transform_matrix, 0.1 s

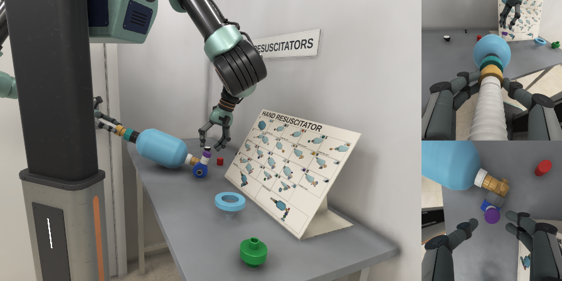R 282 -285 132, -1 33 -94, 68 -69 -25, 45, tips 0 -32 145, 12 31 147, -12 31 146. L 248 108 153, 19 -86 -46, -95 -27 11, 31, tips 0 25 144, 12 -25 146, -12 -24 145. Base. Camera -614 -578 396, 92 30 -25, 32 -95 4
right matrix: 0.729 0.684 -0.006 0.282 0.647 -0.686 0.332 -0.285 0.223 -0.246 -0.943 0.132; gripper: 0.045; thumb: 0.000 -0.032 0.145; index: 0.012 0.031 0.147; middle: -0.012 0.031 0.146
left matrix: 0.225 -0.955 0.194 0.248 -0.421 -0.275 -0.865 0.108 0.879 0.113 -0.464 0.153; gripper: 0.031; thumb: 0.000 0.025 0.144; index: 0.012 -0.025 0.146; middle: -0.012 -0.024 0.145
base: 0.000 0.000 0.000

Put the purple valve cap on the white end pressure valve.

right matrix: 0.729 0.684 -0.006 0.284 0.647 -0.686 0.332 -0.288 0.223 -0.246 -0.943 0.138; gripper: 0.039; thumb: 0.000 -0.027 0.145; index: 0.012 0.026 0.147; middle: -0.012 0.027 0.146
left matrix: 0.223 -0.955 0.193 0.248 -0.421 -0.273 -0.865 0.108 0.879 0.111 -0.463 0.153; gripper: 0.017; thumb: 0.000 -0.013 0.125; index: 0.012 0.009 0.130; middle: -0.012 0.008 0.131
